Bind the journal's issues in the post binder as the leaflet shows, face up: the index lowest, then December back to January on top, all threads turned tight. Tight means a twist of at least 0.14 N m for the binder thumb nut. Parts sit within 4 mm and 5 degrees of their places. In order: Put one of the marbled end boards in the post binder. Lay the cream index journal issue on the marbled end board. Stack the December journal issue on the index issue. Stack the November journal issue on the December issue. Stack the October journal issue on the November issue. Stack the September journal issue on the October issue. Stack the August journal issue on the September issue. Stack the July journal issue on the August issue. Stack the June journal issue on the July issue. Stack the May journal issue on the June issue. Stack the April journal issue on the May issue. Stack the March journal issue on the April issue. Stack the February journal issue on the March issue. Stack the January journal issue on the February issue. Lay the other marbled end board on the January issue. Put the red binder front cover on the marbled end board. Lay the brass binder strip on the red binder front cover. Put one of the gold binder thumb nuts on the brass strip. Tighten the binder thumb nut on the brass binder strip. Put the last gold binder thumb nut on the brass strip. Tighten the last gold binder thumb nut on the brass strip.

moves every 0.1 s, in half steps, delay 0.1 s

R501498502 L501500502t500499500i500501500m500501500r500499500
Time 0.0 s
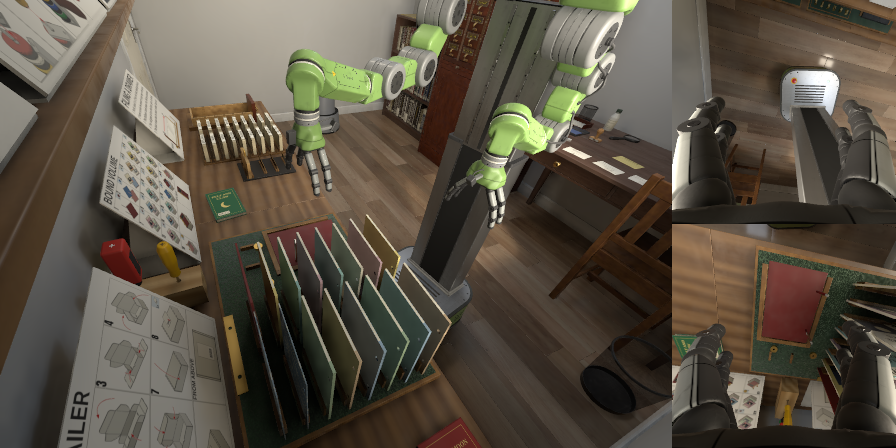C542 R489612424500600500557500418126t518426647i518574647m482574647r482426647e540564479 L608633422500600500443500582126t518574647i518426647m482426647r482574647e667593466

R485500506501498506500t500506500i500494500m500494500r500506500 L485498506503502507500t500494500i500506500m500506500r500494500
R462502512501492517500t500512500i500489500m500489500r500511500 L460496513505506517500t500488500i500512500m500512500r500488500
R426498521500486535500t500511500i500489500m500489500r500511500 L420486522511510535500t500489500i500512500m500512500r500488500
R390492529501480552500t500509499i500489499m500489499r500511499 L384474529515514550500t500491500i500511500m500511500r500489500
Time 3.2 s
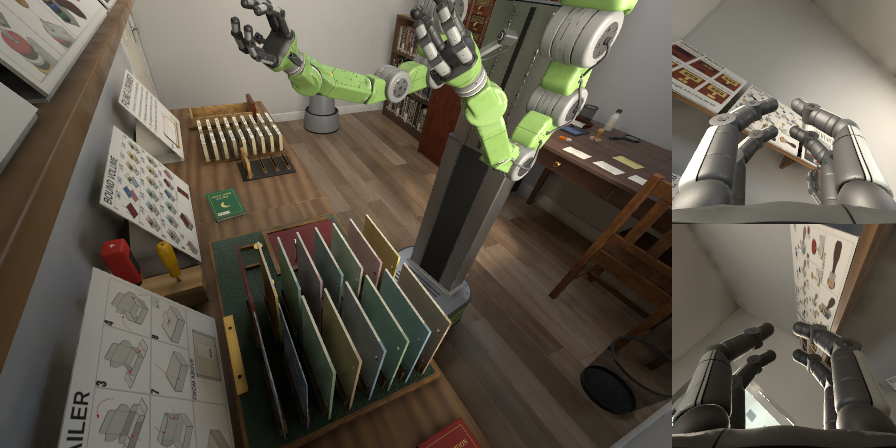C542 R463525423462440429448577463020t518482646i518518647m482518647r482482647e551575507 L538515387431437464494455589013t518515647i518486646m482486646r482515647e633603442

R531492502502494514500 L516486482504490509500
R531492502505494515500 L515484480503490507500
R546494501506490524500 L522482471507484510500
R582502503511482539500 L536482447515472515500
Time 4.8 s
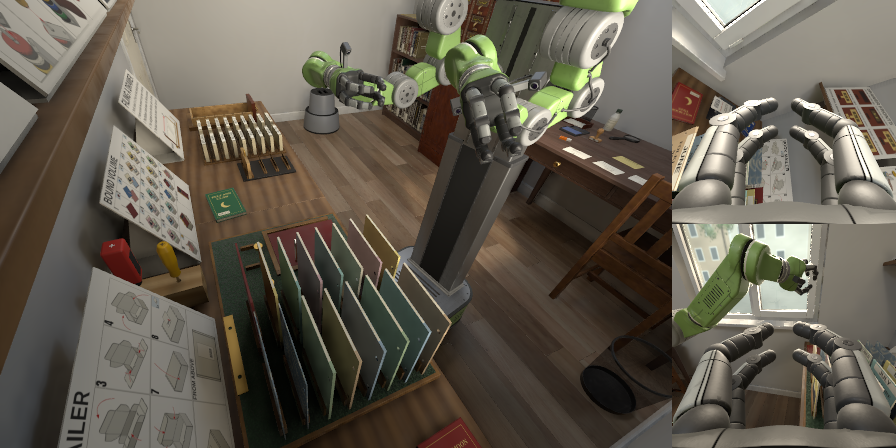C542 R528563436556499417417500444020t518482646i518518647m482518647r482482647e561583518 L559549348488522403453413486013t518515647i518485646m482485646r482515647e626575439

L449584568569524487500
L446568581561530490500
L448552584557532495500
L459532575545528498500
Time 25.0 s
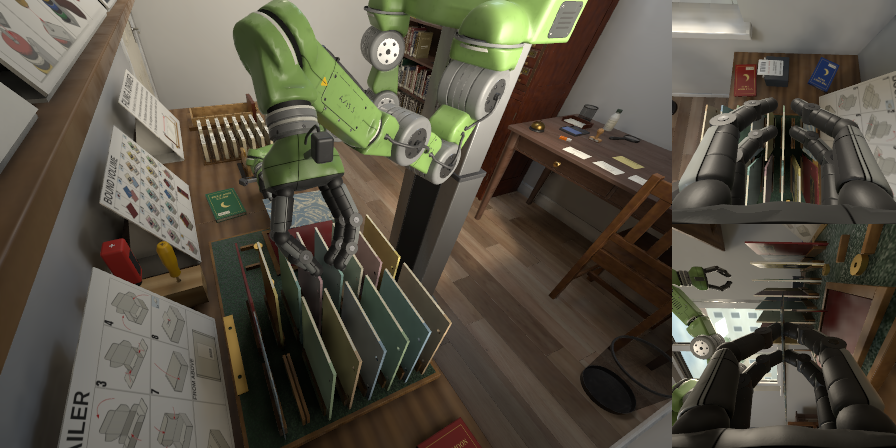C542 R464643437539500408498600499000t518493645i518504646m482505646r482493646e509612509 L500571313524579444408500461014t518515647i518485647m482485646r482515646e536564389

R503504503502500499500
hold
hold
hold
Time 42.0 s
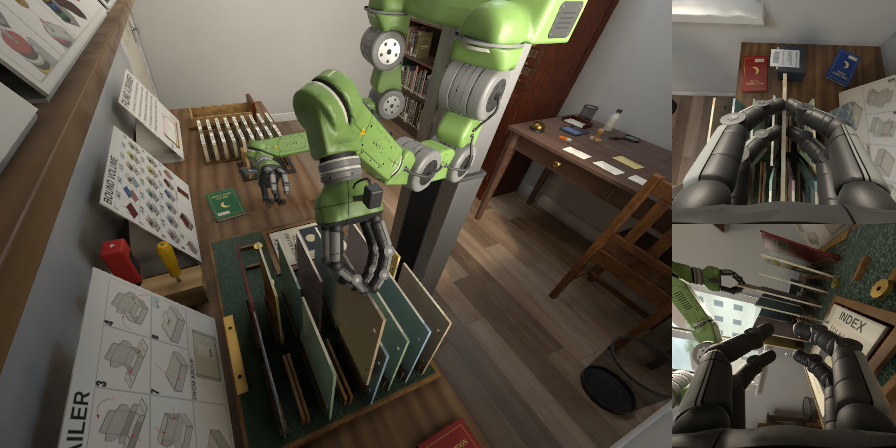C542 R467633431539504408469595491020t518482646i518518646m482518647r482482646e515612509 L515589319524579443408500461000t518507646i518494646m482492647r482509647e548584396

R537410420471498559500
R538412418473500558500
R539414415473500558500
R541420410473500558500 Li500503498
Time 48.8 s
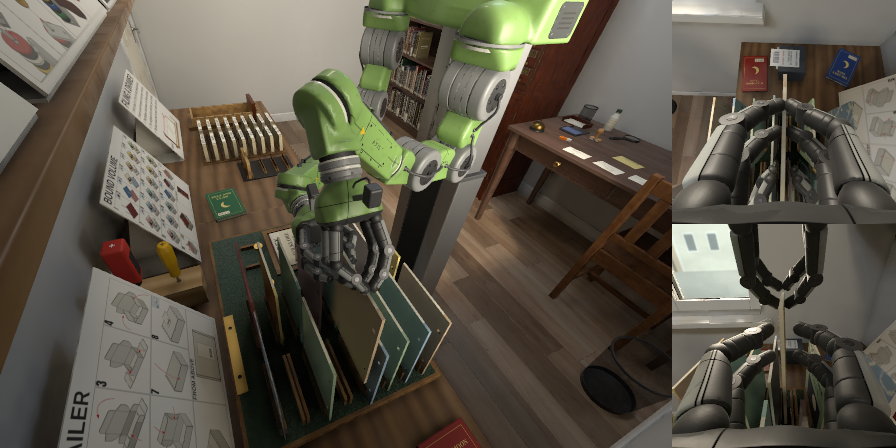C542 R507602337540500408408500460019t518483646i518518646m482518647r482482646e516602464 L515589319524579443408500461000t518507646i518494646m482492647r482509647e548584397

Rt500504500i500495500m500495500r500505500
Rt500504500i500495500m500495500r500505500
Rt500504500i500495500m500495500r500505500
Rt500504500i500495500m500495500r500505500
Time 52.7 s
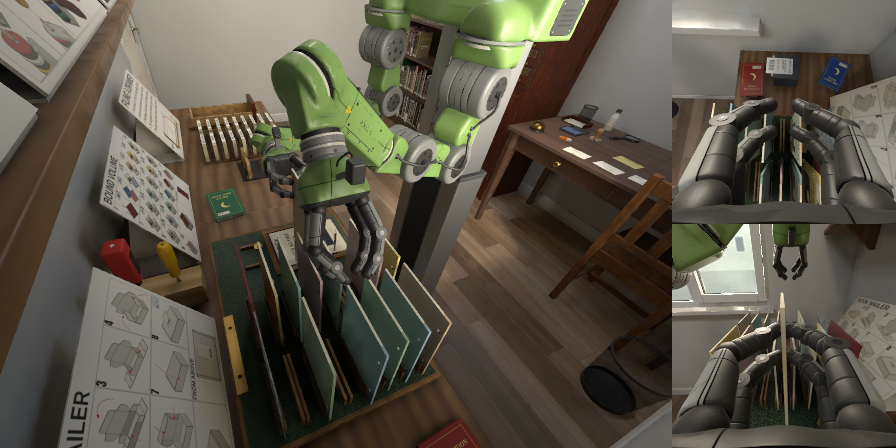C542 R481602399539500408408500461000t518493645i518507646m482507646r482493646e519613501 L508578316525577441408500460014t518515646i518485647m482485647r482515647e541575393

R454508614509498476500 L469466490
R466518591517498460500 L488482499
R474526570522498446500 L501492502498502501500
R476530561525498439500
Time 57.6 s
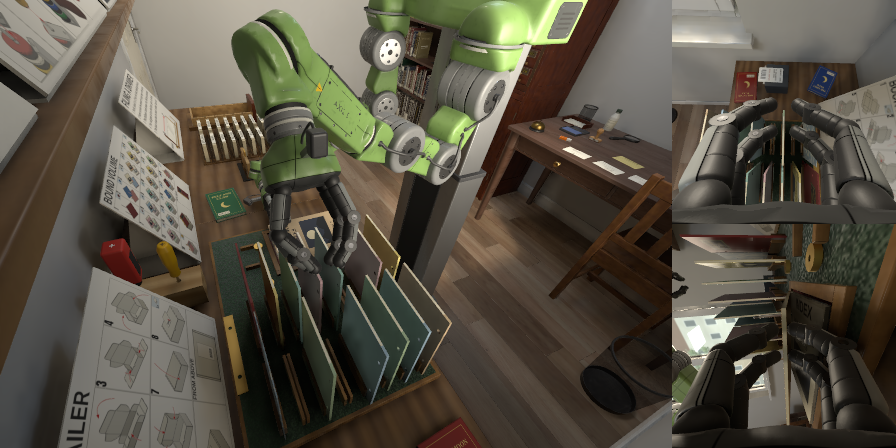C542 R469657426540517410494598516010t518487645i518513646m482513646r482488646e512618506 L500571313526574438408500461014t518515646i518485647m482485647r482515647e534568390

hold
R503496501i500499500m500499500
R503494501
R501492502
R498492505
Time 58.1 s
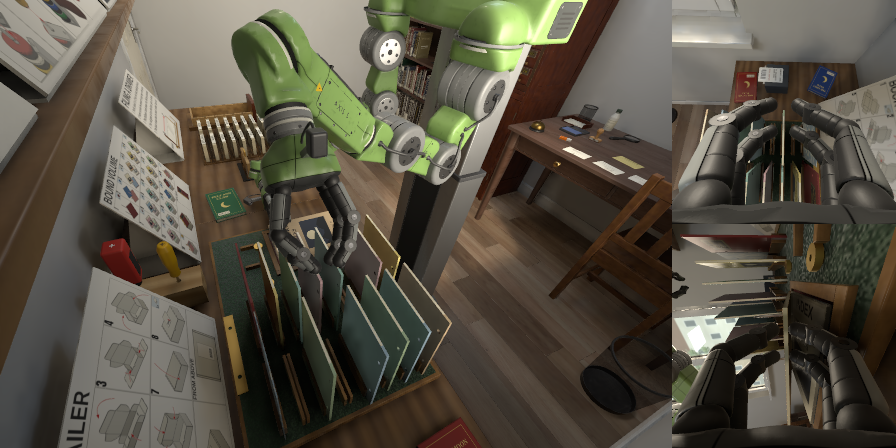C542 R469657426540517410494598516009t518488645i518513646m482514646r482487646e512617506 L500571313526574438408500461014t518515646i518485647m482485647r482515647e534568390

R496494515
R492498526i500498499m500499500
R489500533
R487498534
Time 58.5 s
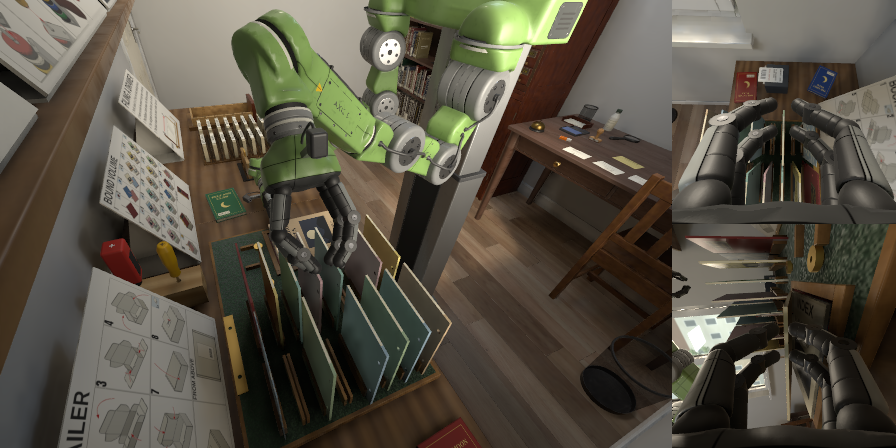C542 R467656429539517410494598516009t518488645i518513646m482513646r482487646e512617507 L500571313526574438408500461014t518515646i518485647m482485647r482515647e534568390

R491482528498500501500i500500501
R496462521497500503500t500499501i500502501m500502501r500498501
R510440513484498514500t500498501i500503501
R524426509469498524500t500498501
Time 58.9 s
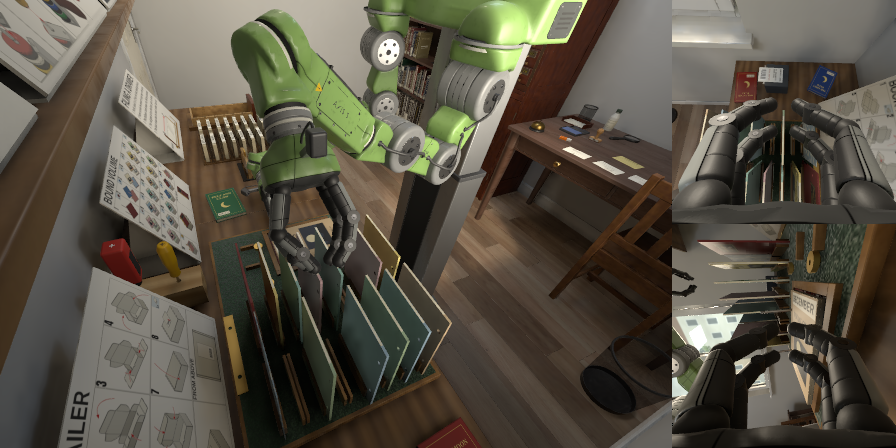C542 R465653435539517410493599515009t518488646i518512646m482513646r482487646e512616509 L500571313526574438408500461014t518515646i518485647m482485647r482515647e534568390

R537422504461496535500m500501500
R547426497459496540500
R559440485462496547500t500499500i500501500
R570458476468498551500
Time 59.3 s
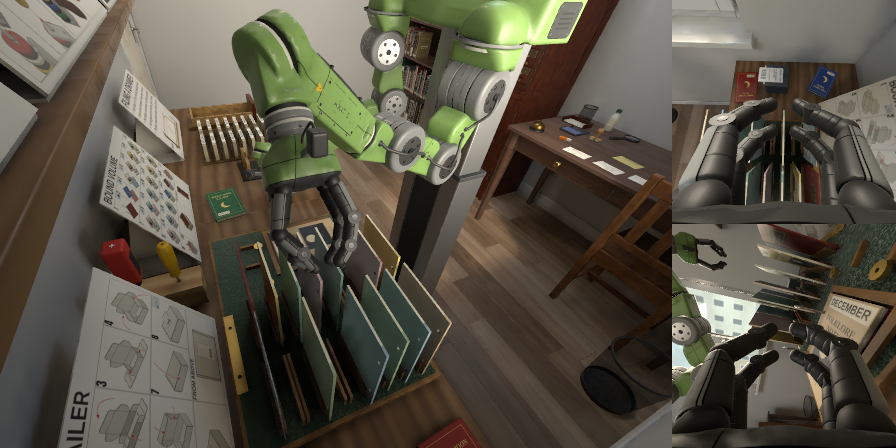C542 R472637435539504408471595492013t518486646i518514646m482514647r482486647e520616511 L500571313526574438408500461014t518515646i518485647m482485647r482515647e534568390

R578468470471498554500
R580472469474498555500
R582478464474498555500
R585482456474500555500
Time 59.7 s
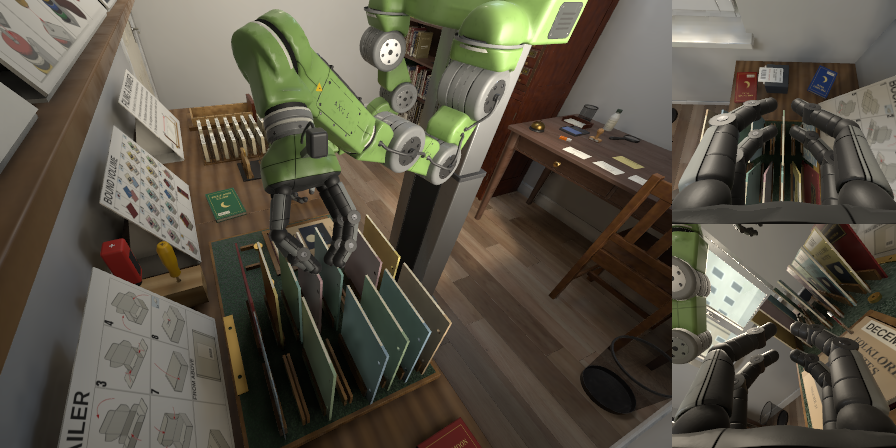C542 R487629429539501408437573474014t518485646i518515646m482515647r482486647e534618514 L500571313526574438408500461014t518515646i518485647m482485647r482515647e534568390

R587490444476500554500
R590496432476500554500
R591502423477500552500
R587508420478500549500
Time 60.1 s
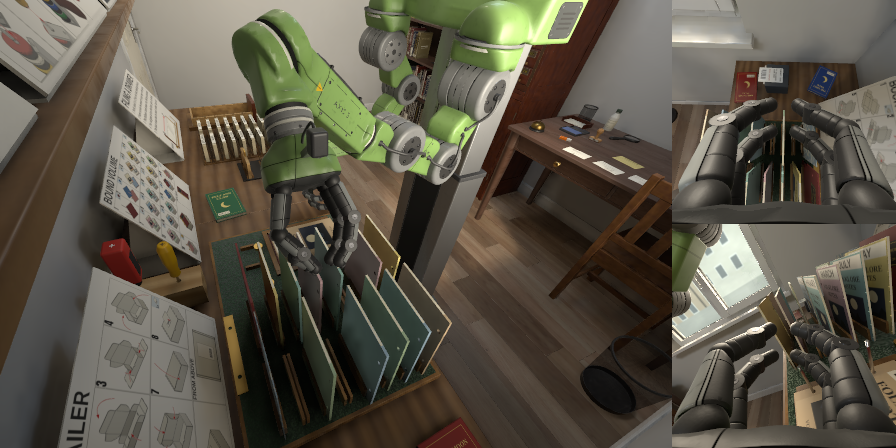C542 R505627417539500408415538464014t518485646i518515646m482515647r482486647e544620518 L500571313526574438408500461014t518515646i518485647m482485647r482515647e534568390

R576508425481500541500
R563504435486500532500
R546504445491500519500
R533502451496500511500
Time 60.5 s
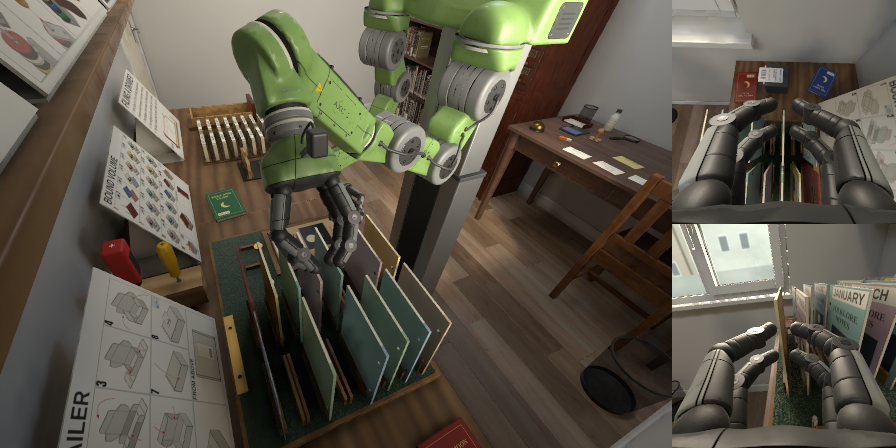C542 R521628401539500408408505461014t518485646i518515646m482515647r482486647e544622519 L500571313526574438408500461014t518515646i518485647m482485647r482515647e534568390

R525500456
R519500463
R510500478
hold
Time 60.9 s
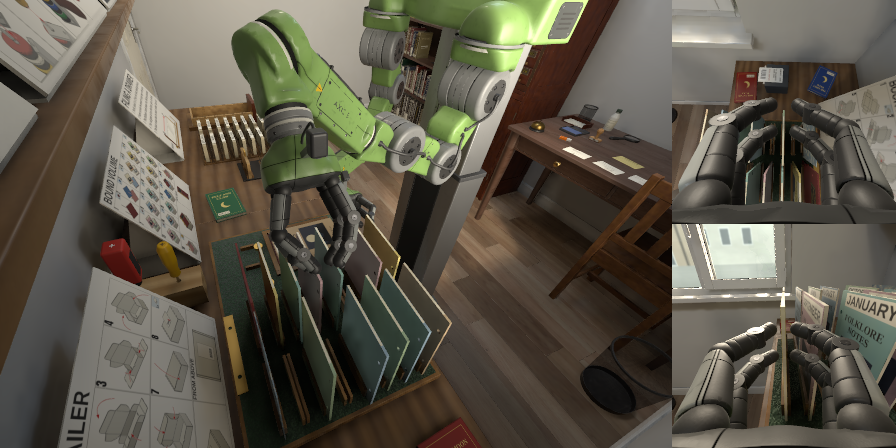C542 R526629391539500408408500461014t518485646i518515646m482515647r482486647e541623515 L500571313526574438408500461014t518515646i518485647m482485647r482515647e534568390

hold
hold
Rt500501500i500499500m500498500r500502500
Rt500504500i500496500m500495500r500505500
hold
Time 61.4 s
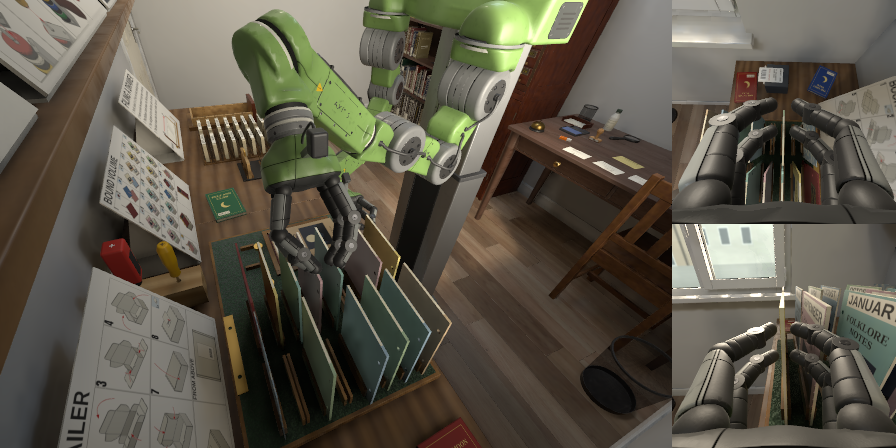C542 R526629390539500408408500461013t518485646i518515646m482514647r482486647e541623515 L500571313526574438408500461014t518515646i518485647m482485647r482515647e534568390

Rt500504500i500495500m500495500r500505500
Rt500504500i500495500m500495500r500506500
Rt500504500i500495500m500495500
Rt500504500i500495500m500500499r500501499
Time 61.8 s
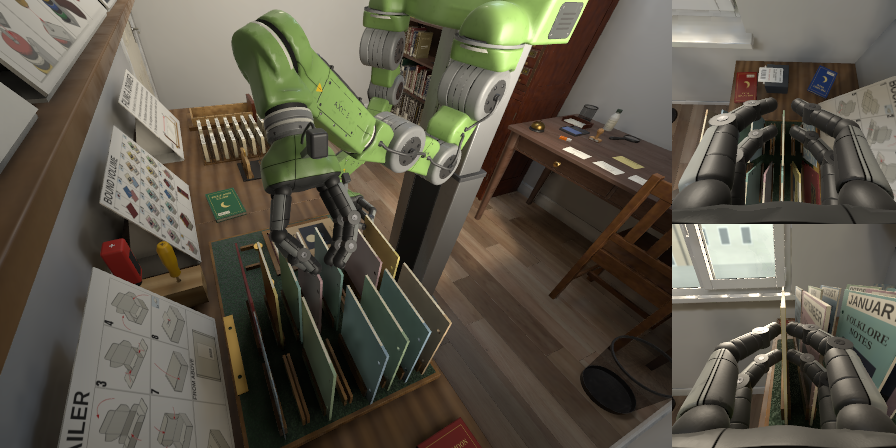C542 R526629390539500408408500461003t518490647i518510647m482509647r482491647e541623515 L500571313526574438408500461014t518515646i518485647m482485647r482515647e534568390

Rt500503499i500495498m500493497r500507497
Rt500512493i500481490m500479489r500521489
Rt500521487i500470480m500468480r500533480
Rt500524485i500466476m500464476r500536475
Rt500523486i500467478m500465477
Rr500535476
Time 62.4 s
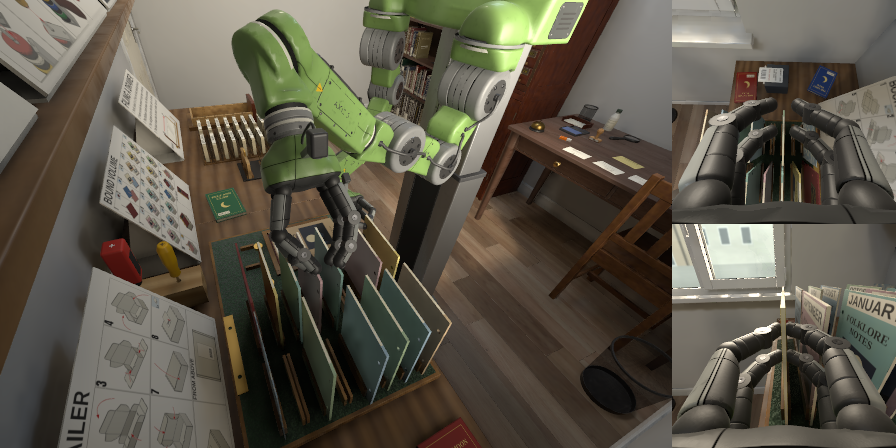C542 R526629390539500408408500461000t518493645i518507646m482507646r482493646e541623515 L500571313526574438408500461014t518515646i518485647m482485647r482515647e534568390

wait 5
R502498504
R500482509
R496462517
R484446538498494501500
R473442562497486499500
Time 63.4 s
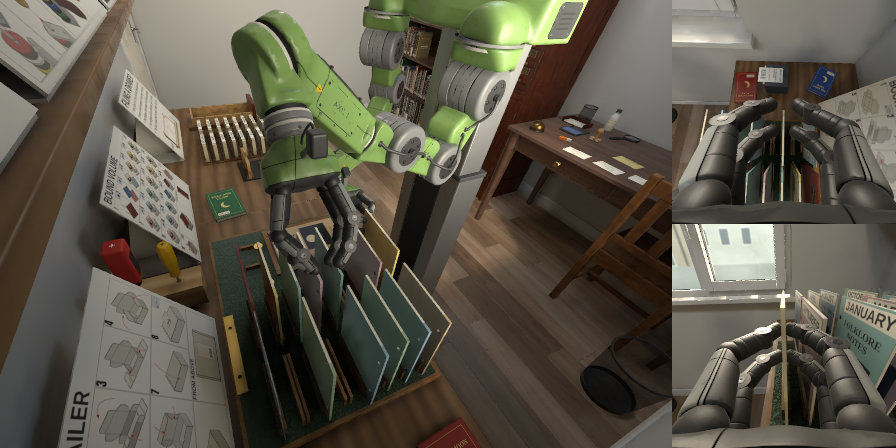C542 R526624393539500408408500461000t518493645i518507646m482507646r482493646e541622516 L500571313526574439408500461014t518515646i518485647m482485647r482515647e534568390

R462456582499468498500
R455480592500452500500
R438494597498456501500
R424498599498472501500 L500500500
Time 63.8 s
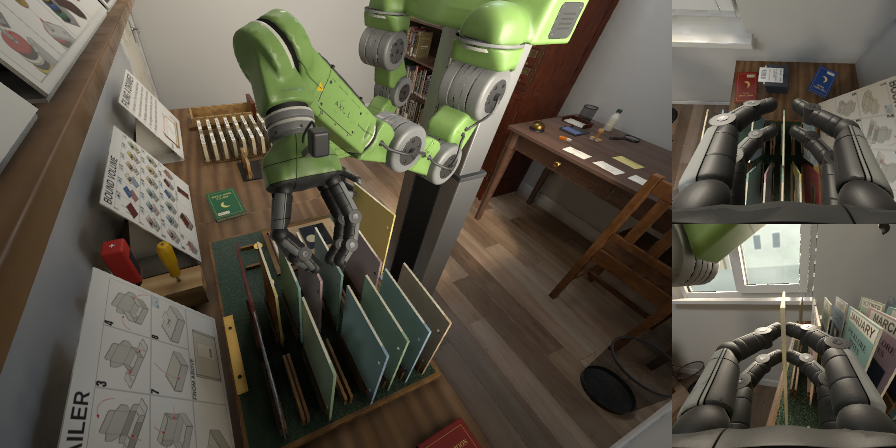C542 R518617410560500420420501440000t518493645i518507646m482507646r482493646e539620513 L500571313526574438408500461014t518515646i518485647m482485647r482515647e534568390

R419498599 L501516502
R419496599498494501500 L503536503
R418496597 L504564505
R417496594500498500500 L503590503
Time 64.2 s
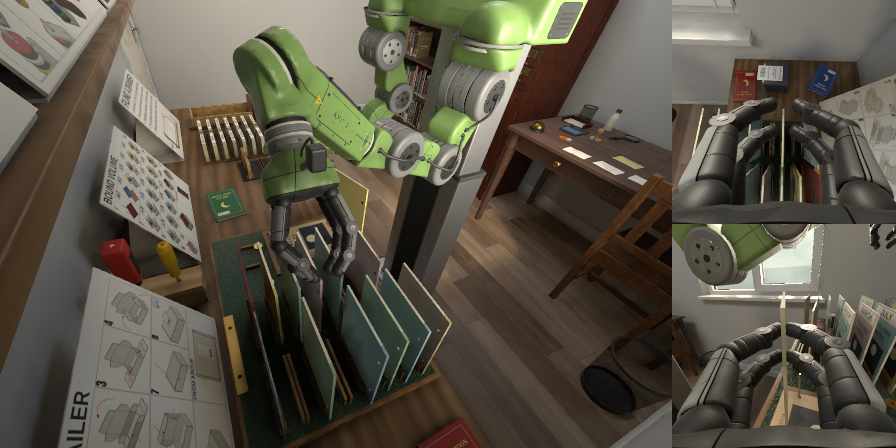C542 R501617431567500425425500433000t518493645i518507646m482507646r482493646e530619511 L500576312526574438408500461014t518515646i518485647m482485647r482515647e534571390

R425506572511502486500 L502608499
R436518543523508468500 L501612497
R452528519531512456500 L502598499
R462530504534514452500 L503580501
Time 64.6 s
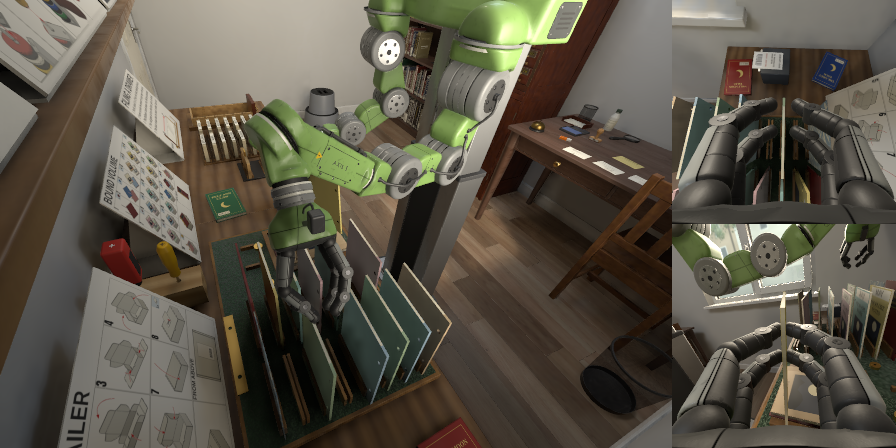C542 R486619443564499423424518437000t518493645i518507646m482507646r482493646e522617511 L500599312527574439408500461014t518515646i518485647m482485647r482515647e537586392

R471530498535514452500 L503562503
R470530496535514452500 L503552503
R470532496535514450500 L503542501
R470534491535514450500 L501536502
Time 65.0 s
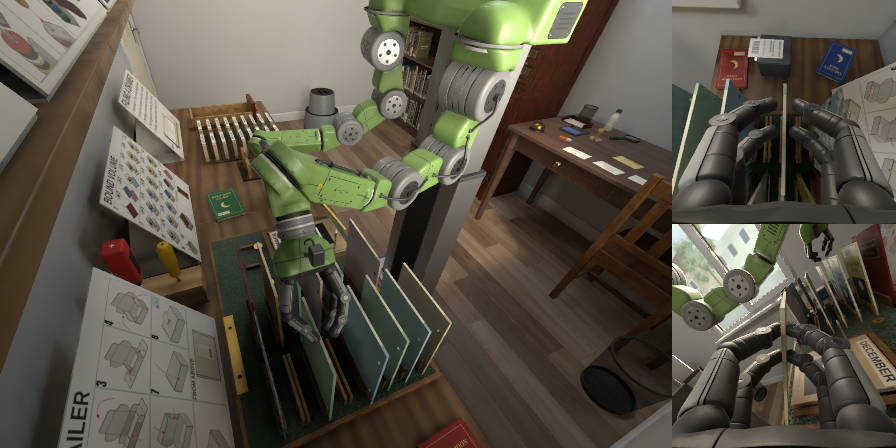C542 R479626442555498417433558454000t518493645i518507646m482507646r482493646e519617511 L500612312526574438408500461014t518515646i518485647m482485647r482515647e540595394

R472536491532512449500 L501522502
R471536489529512448500
R471538489529512446500
R473538488529510446500
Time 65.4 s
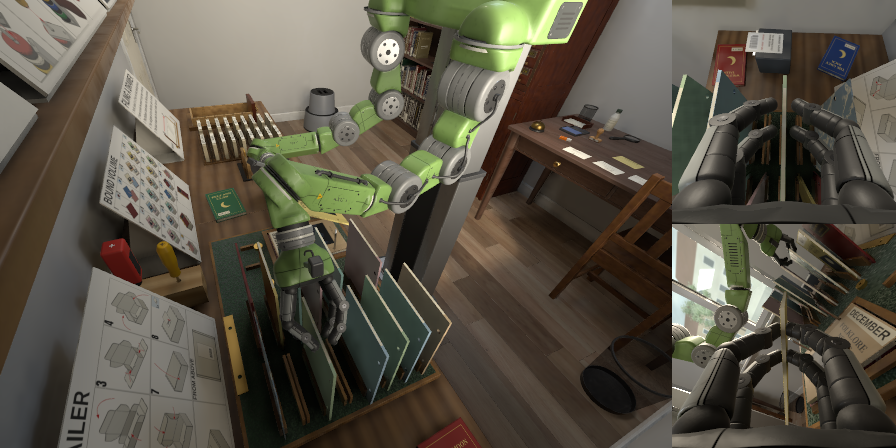C542 R472634440547498412459588476000t518493645i518507646m482507646r482493646e516617511 L500616312526574438408500461014t518515646i518485647m482485647r482515647e541598395

R475536489528510449500
R477532488526510454500
R483526490520508465500e481488495 Le497502499
R489518494513504475500
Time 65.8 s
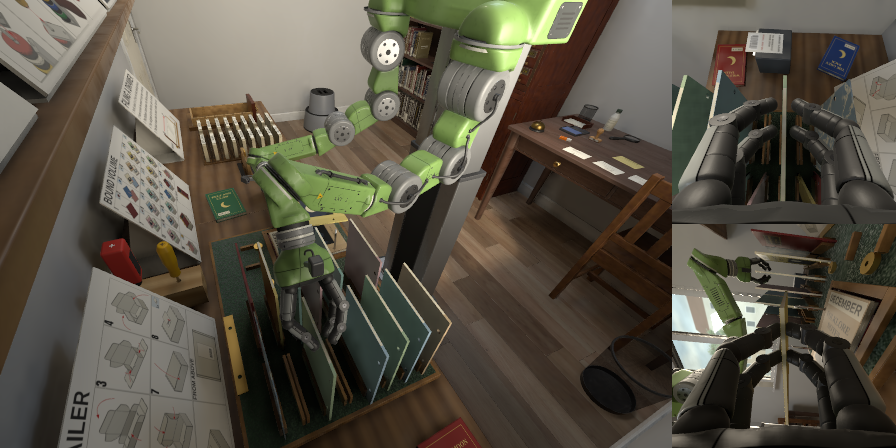C542 R466642437541499409492600496000t518493645i518507646m482507646r482493646e512616510 L500616312526574438408500461014t518515646i518485647m482485647r482515647e541598395

hold
R501502502503502497500
hold
hold
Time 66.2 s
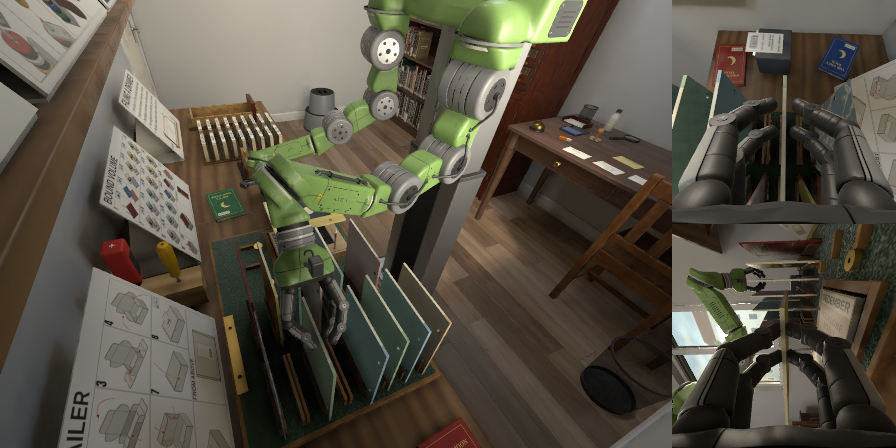C542 R465644436539500408500600500000t518493645i518507646m482507646r482493646e510615509 L500616312526574438408500461014t518515646i518485647m482485647r482515647e540598394

hold
R501498502499500498500
hold
L502500499
R503498501
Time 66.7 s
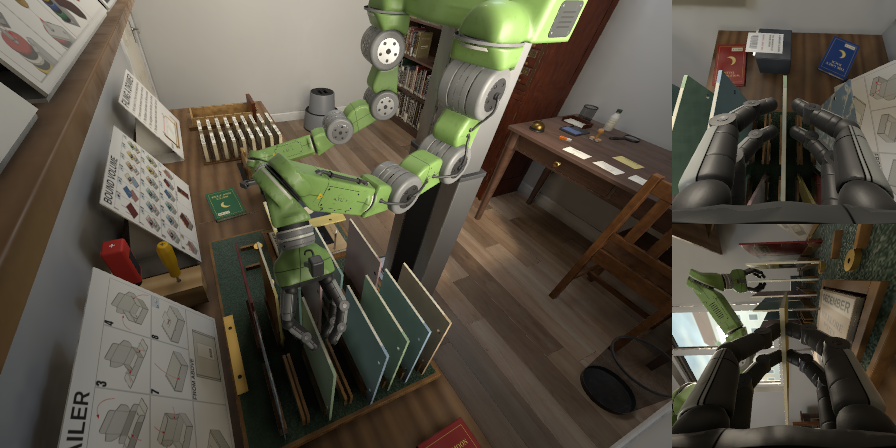C542 R465644436539500408500600500000t518493645i518507646m482507646r482493646e510615510 L500616312526574438408500461014t518515646i518485647m482485647r482515647e540598394

hold
hold
R507496486499498498500 Lt500499500i500502500m500503500r500498500
R513494470499496498500 Lt500496500i500505500m500506500r500495500
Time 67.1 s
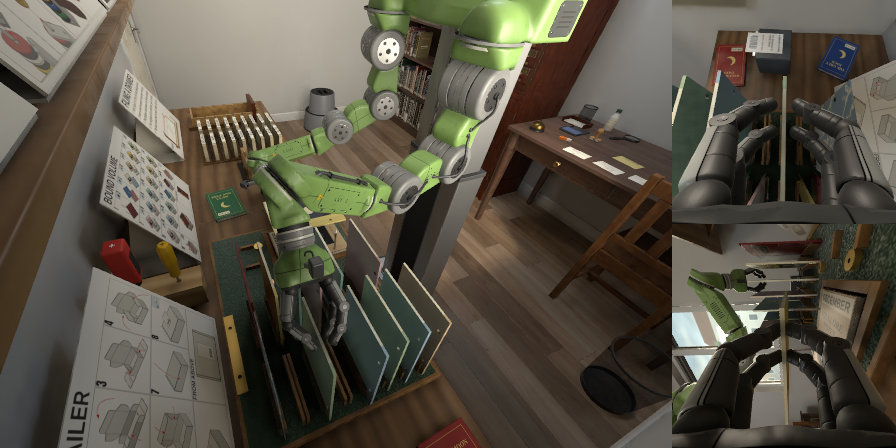C542 R465644436539500408500600500000t518493645i518507646m482507646r482493646e510615510 L500616312526574438408500461014t518515646i518485647m482485647r482515647e540598394

R517496460 Lr500495500
R517502460500498500500 Lt500496501i500505500m500506500r500494500
R512508473 Lt500496501i500505500m500506500r500494500
R507512490 Lt500495500i500505500m500506500r500494500
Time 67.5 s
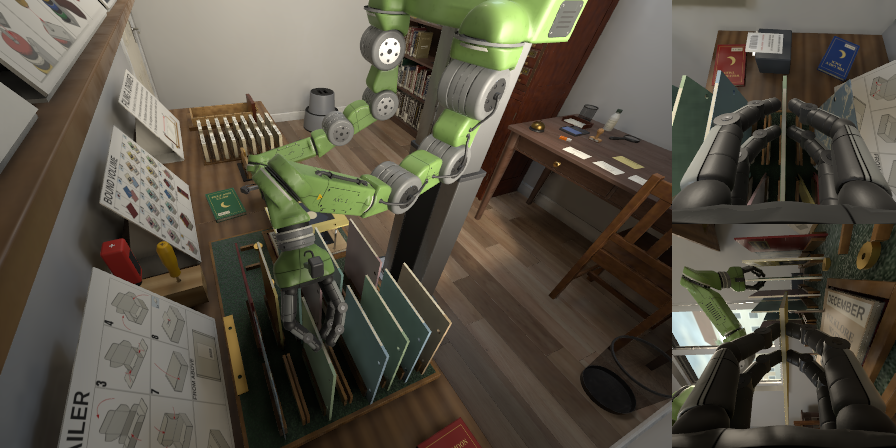C542 R468644429541500409501600500000t518493645i518507646m482507646r482493646e510615507 L500616312526574438408500461006t518511646i518489647m482490647r482511647e540598394

R503518501 Lt500494499i500505500m500501499r500499499
R501522502504500500500 Lt500496498i500505498m500508496r500493497
R502534499513500505500 Lt500490495i500515492m500519490r500482491
R504542498517500508500 Lt500488493i500518489m500522488r500478489
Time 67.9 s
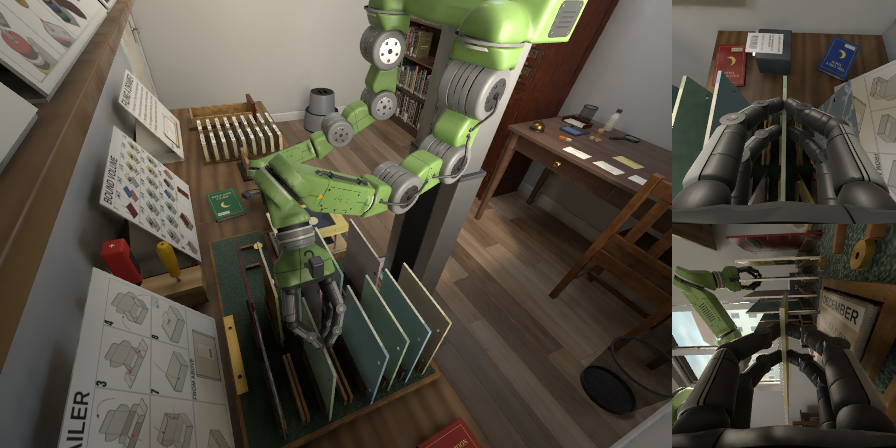C542 R468647427542501409501600501000t518493645i518507646m482507646r482493646e510616506 L500616312526574438408500461000t518507647i518493647m482492647r482510647e540598394

R504542498517500508500 Lt500495497i500507496m500511495r500489495
R504534498516500506500 Lt500499500i500502499m500506498r500494498
R504520498511500504500i500467478m500466478r500534478 Lt500500499i500501499
Lt500500499
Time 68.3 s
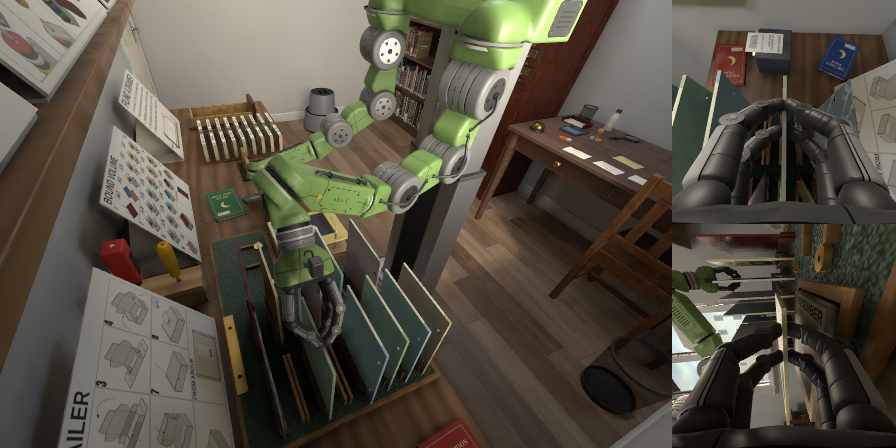C542 R468657427541514410495599513000t518493645i518507646m482508646r482494646e509616506 L500616312526574438408500461000t518507646i518494646m482492647r482509647e540598394

Lm500507497r500493497
hold
R503498501500500500500
Lt500498500
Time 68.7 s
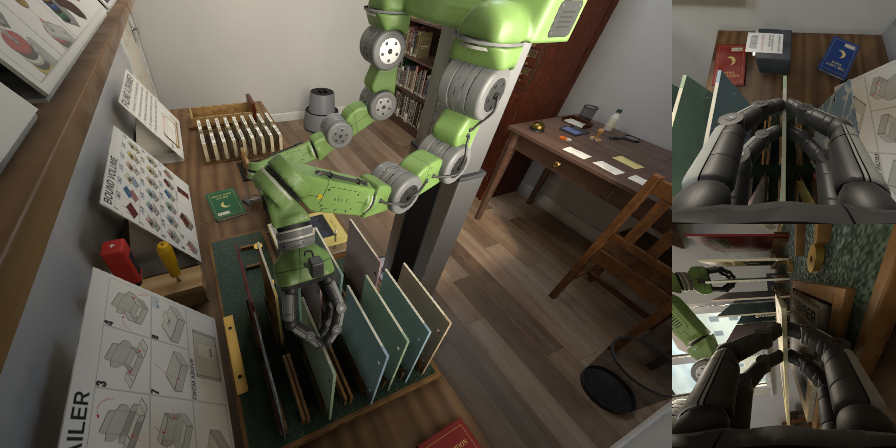C542 R468657427541515410495599514000t518493645i518507646m482508646r482494646e509616506 L500616312526574438408500461000t518507645i518494645m482492647r482509647e540598394

Rm500465477 Li500503499
hold
Lt500498499
Rt500515492i500477487m500476487r500524487 L502492504
R502500499500500500500t500504499i500494498m500494498r500506498 L502476504
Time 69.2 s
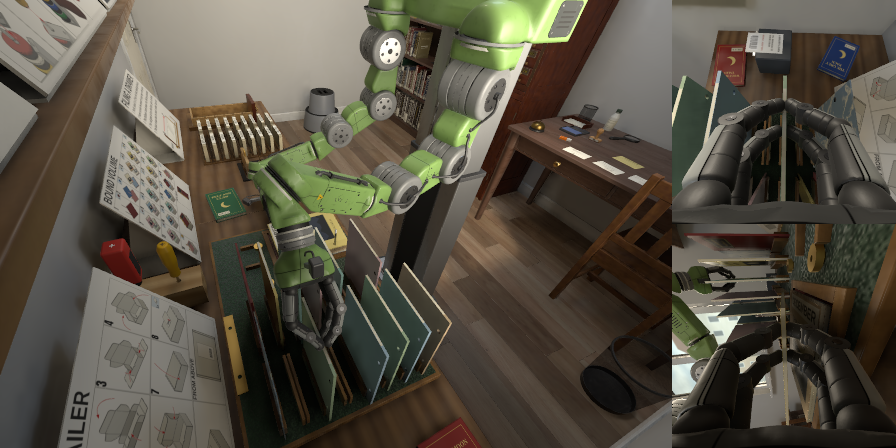C542 R468657427541515410495599514000t518493645i518507646m482508646r482493646e510616506 L500616312526574438408500461000t518507646i518494646m482492647r482509647e540598394

R504498498t500499500i500501500m500501500r500499500 L503458501
Rt500499500i500501500m500501500r500499500 L503448501
R504494498t500498499i500501499m500501499r500498499 L503442501
R503492501t500498499i500502499m500501499r500498499 L501430502
